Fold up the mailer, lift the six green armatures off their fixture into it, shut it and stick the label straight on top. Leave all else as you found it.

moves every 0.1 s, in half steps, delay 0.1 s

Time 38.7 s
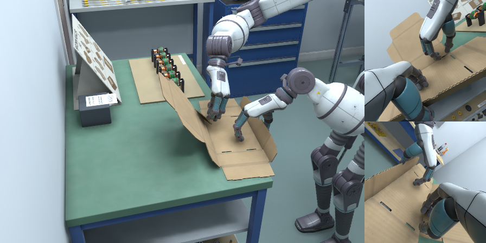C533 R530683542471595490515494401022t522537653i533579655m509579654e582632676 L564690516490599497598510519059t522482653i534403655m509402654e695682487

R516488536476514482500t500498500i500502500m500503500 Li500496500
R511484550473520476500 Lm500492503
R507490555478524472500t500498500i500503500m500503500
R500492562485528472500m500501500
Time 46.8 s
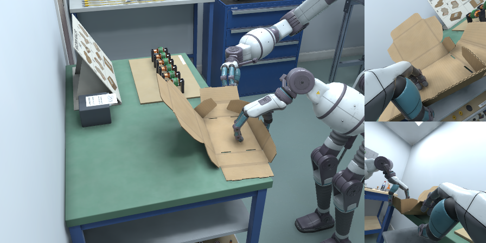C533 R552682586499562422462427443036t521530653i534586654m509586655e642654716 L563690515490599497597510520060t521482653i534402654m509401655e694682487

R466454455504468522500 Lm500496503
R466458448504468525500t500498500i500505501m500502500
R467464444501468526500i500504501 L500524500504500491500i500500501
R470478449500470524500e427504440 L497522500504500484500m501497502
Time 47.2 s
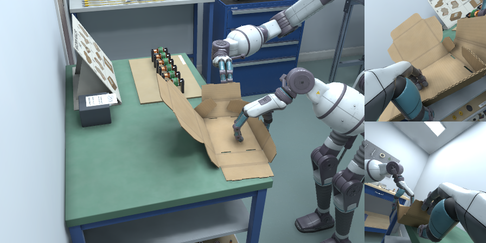C533 R546673576505564423489424436041t521528653i534591655m509588654e627655706 L563690515490599497597510520061t521482653i533402654m509400655e694682487

R475488452501474523500t500498500m500502500 L496518499508500476500
R481492447502480518500i499499500 L493518500508502471500m501498502
R489494433506488512500i500498500 L493518500507502470500
R499498426514494508500i500497499 L494518501507500470500m501498502
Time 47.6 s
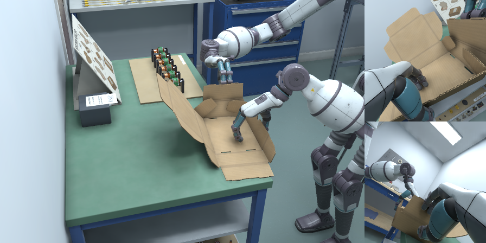C533 R543671566508565425509424435043t521527653i533591655m509589654e616656695 L563689515502600499598498520060t521482653i534403655m509401655e686680487

R505504425524498505500e449476478 L494520501507500470500i500499500
R507510436529500504500e444462489 L494520501505500469500m501498501
R505514449534500505500 L497520500505500469500
R502516462535500506500i500502501 L497520500505500469500t501499500
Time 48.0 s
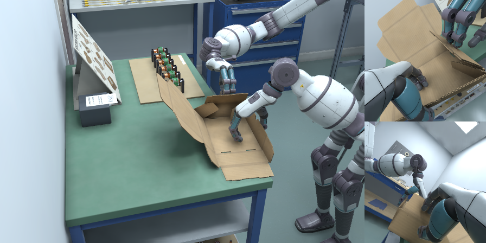C533 R545673554507578438512438423042t521527653i533588654m509590654e605649692 L562688515516599501597484520062t521483653i534402654m509401655e676678487

R501514471534500507500i500502501 L497520500505502472500i500499500
R500508483522502504500 L499522502504502478500m501499501
Ri500503501
Li500500501m500501500
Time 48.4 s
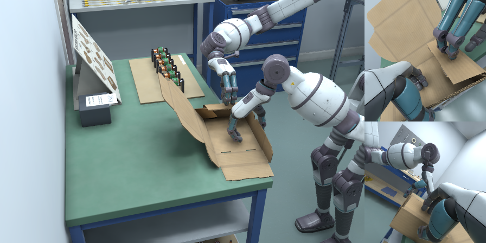C533 R545674551505587451513451414043t521527653i533589654m509590654e598643691 L561687515525597503595475520063t522485653i534402654m509401655e670677488

R497504498502500501500i501502501 L505524504503500490500t500494500i500502501m500503500
R497504498 Lt500490500i500504501m500505499
L504524501t500489499i500505500
Lt500491499i500504500
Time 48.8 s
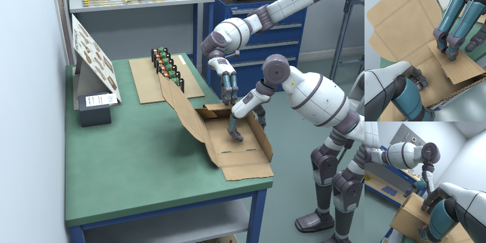C533 R545674551504587451513451414043t521527653i534589655m509590654e598643691 L561687515525597504595475520057t521481653i533402654m509405654e670677488

Li500505500m500502500
R499508492509500501500 L503522502502502484500t500497500i501504500m500501500
R500510483524500505500 L502520501502502477500t500498500i501503500
R498508482525500503500i500501500e462464485 L500518500503500472500t500499500i501502501m500499500
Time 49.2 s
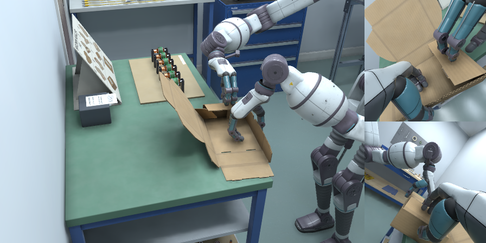C533 R545675550503590457514457411043t521526653i534590655m509590654e596640690 L561687515529596504594470519053t521480653i533405653m509407654e668676488

R498506489e477476491 L497514500504500471500
R498506499504500501500 L504492498502502484500t500500501i500499501m500498500
Ri499500499 L512460497500504503500t500499500
Rm500499500 L514438491501504523500
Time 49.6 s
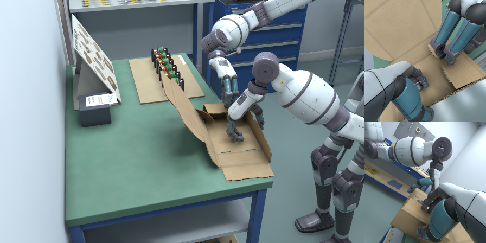C533 R545676549503593463514463408044t521526653i534591655m509591654e593637689 L562684515536593505591463518055t521481653i534405654m509405654e663675488

Ri499499499 L512436484503504534500i500499500
Ri500499500 L511458478509504536500i500498500m500498500
Rm499498500 L507470470514502535500m500499500
L493478455522500531500
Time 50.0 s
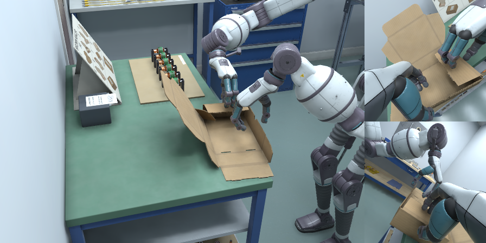C533 R545675549502593462514463408043t521526653i533590654m509590654e593637689 L563673511513599509598486515057t521480653i534404654m509403654e673676485

L478484438531498525500
L458490421536498519500
Ri501499500 L443494412538496515500
L434498413539496514500
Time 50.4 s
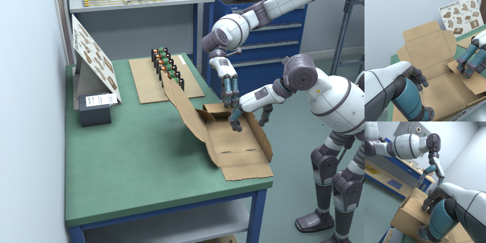C533 R545675549502593462514462408043t521526653i533590654m509590654e593637689 L555669498499595531599497514057t521481653i534403654m509403654e677677483

R500508500i501499501 L434500420541496512500
Rm500499501 L434508430539498514500
L434518440538500515500
Ri500499500m501499500 L433532449538500515500
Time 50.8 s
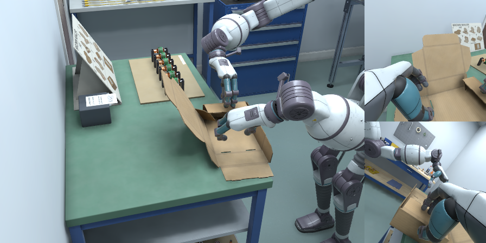C533 R545675549502593462514462408042t521526653i534589655m509589655e593637689 L542669485491582556599501514057t521481653i534403654m509403654e670675483

L434542455538500515500
Ri499499499 L440552467538500515500
L450562481536500516500
L466566513531500515500e475512548
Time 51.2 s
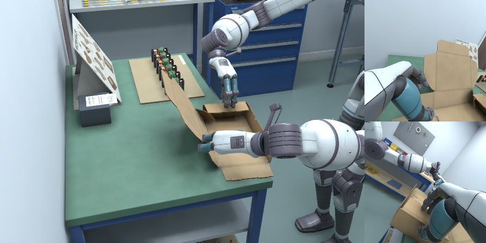C533 R545675549502593462514462408042t521526653i534589655m509588654e593637689 L530677478484564576599508514057t521481653i534403654m509403654e662673487

Rm500500501 L482568549526502512500e497522552
Ri500499500m500501500 L493558569519502508500e519524536
L496546564511500508500e528518515
L503528544501498513500e538516502
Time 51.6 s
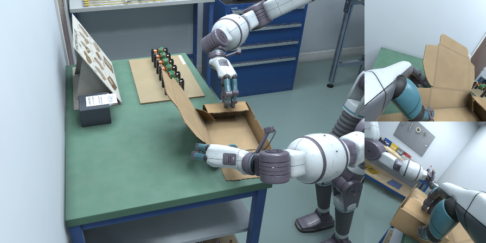C533 R545675549502593462514462408043t521526653i534589655m509589654e593637689 L527687489481551584598512514057t521481653i534403654m509403654e663677494

L512518528492498521500e544518507
L521508515486498527500
L522502511485498531500
L523500509485496531500t496505501e542522523
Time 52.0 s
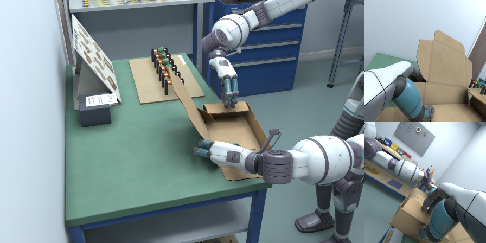C533 R545675549502593463514463408042t521526653i534588654m509589654e593637689 L529688492471553580594530514052t525476653i533403654m509403654e671680496

L523498509485496531500i500501501e550518509
Ri500501500 L525496510481494530500t494509501e553518506
L523496509477492528500t493510500
R501510496512500501500 L519500508482494519500t492511501i501500500
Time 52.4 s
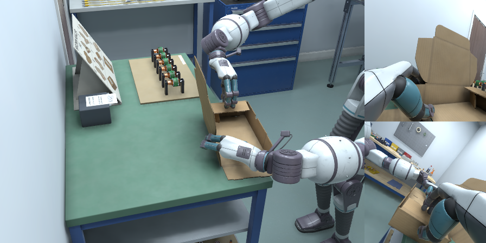C533 R545676549503593463514463408042t521526653i534589654m509589654e593637689 L533687493457555571586549514051t525475653i533404655m509403654e681684499

R501518491525500503500t501500500 Lt492512500
R500516490526500504500 Lt491513500
Lt491513500
R498506499t500501500 Li501499499
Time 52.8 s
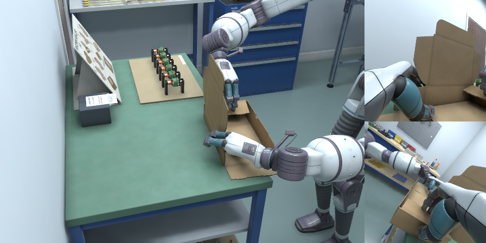C533 R545678548501597475515476404044t521525653i534589654m509589654e588634686 L534686494454555569584553513053t524477653i534404655m509403654e682685500

Rt500502500 L502510501t490513499
Rm499500501 Lt489514499
R500504497504498501500
R502510497518496503500t500502500 Lt489515500
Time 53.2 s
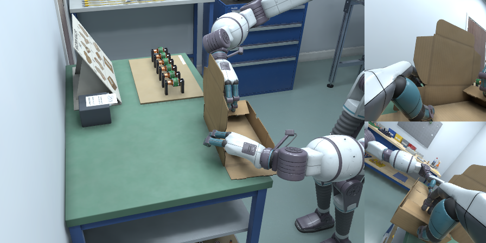C533 R545678549501597476515476404043t521526653i534589654m509589654e588634685 L534686494454555569584553514053t524477653i534403654m509403654e682685500

R505516496528494505500t500501500 Lt488516500i499500501
R506518495535496506500t500501500m501499500 Lt488517500
R504518495535498506500i500498500m501500500 Lt487517499
R501516496535500506500t500504499i500499500m501498499 Lt487517499
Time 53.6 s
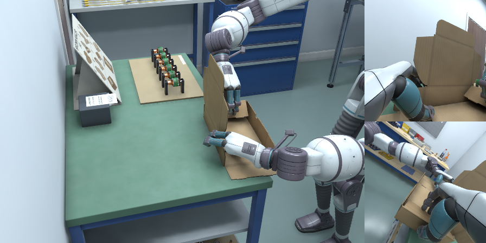C533 R546681549497600497518497402042t521527653i534589654m509589655e582629679 L534686494454555570584553514054t523478653i533403655m509403654e682685500

R498518496535500506500t500506499i500498500m500497499 Lt487518499
R497518498533500506500e470472453 Lt487518499
R498516499528500505500 Lt486519498i500500499
R497514500521500505500t500504500i500499500m500498500
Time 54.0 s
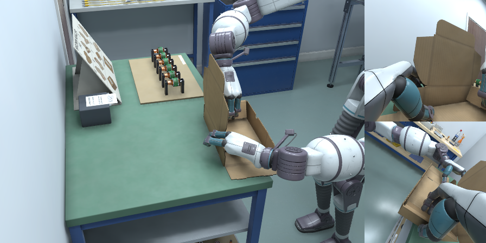C533 R546685549494598518518519403035t521532653i534587654m509587654e576624670 L534685494454555570584553514055t523478653i533404655m509403654e682685500

R499514502515500503500i500498500 Lt486519498
Rm500498500 Lt493511500i500501500
Rt500503500i500498500m500497500 Lt498499500i500504500m500503500
Ri500498500 Lt499491499i500506500m500506499
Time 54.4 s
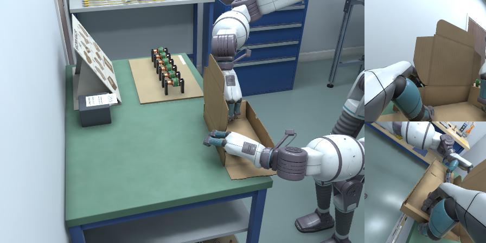C533 R546686550492597525517526405031t522534653i534586654m509586654e575623667 L534686494454555569584553514052t524477653i533405654m509404654e683685500

Rt500503500i500497500m500497500 Lt498489499i500506500m500507499
Rt500505499i499497500m500496500 Lt497495500i500502500m500502500
Rt500506498i499496499m500495499 L497502500499500502500t499502500i500498500m500498500
Rt501508498i499496499m500495499 Lt499506501i500496500
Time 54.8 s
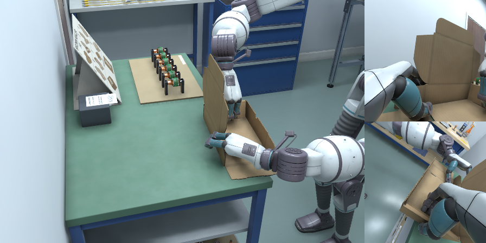C533 R546686550492597525517526405028t521535653i533583654m509584654e575623667 L534687494454556569584553513040t522469652i533409654m509408654e683685500

R502500501t501509498i500496499 Lt499507501m500497501
R500500503t501509498m499495498 Lt499507501i500498500
R499500504t501510498i500496499m499494498 Lt499508501m500498501
R499502504t501511497i500495499 Li500498500
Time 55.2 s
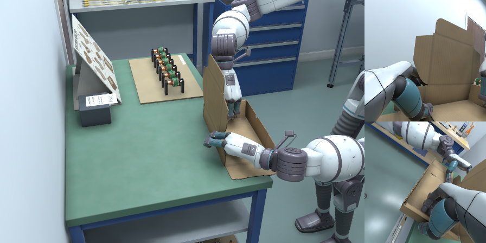C533 R546686550492597524518525405026t522536653i533582654m509583654e575623668 L534686494454556569584553513045t523471652i533406654m509406655e682685500

R498502506t501512497m500493498
R500502507t501512497i499495499 Lt498507501m500499500
R500500507
R500500507t501513496i499494498m499491497
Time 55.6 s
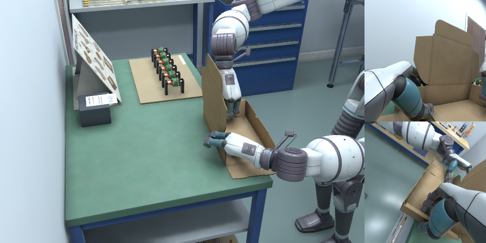C533 R546686551492597524518525405024t522538652i533582654m509583654e575623669 L534686494454556569584553513048t524473653i533404654m509404655e682685500

Li501502501m500502500
R499502504503500500500t501514496i499492499m500490497 Lt496509500i501499500m500499500
Rt502515496 Lt495510500i500499500
R499502502i499492498m500489496 Lt494511500
